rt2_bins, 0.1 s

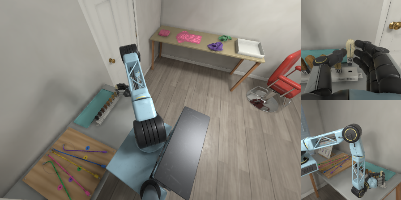R 644 -340 103, 100 10 -2, 10 -99 -9, 20, tips 0 -24 175, 30 19 178, 0 19 178, -30 19 178. Base. Camera -25 140 968, 28 -49 -82, -87 -49 0

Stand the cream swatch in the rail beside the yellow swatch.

0 128 128 124 128 128 128 246 128 128 128 128 128 128 128 128 128 128 128 128 128 128 128
